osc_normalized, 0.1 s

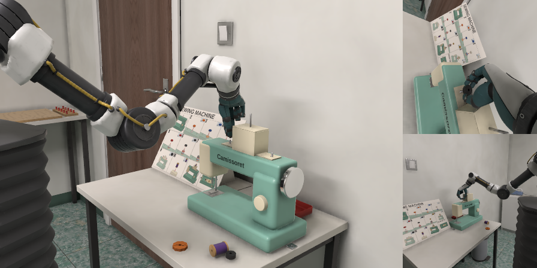R 611 -369 277, 9 -12 -99, 90 43 3, 21, tips 14 27 124, 24 61 125, 6 63 125, -10 43 56, -22 42 51. Base. Camera -429 -879 559, 84 49 -24, 51 -86 1

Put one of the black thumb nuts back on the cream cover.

[0.002, -0.001, -0.003, 0.000, 0.000, 0.000, 0.89, 0.000, 0.000, 0.000, 0.000, 0.000, 0.000, 0.000, 0.000, 0.000, 0.000, 0.000, 0.000, 0.000, 0.000, 0.000, 0.000, 0.000, 0.000]
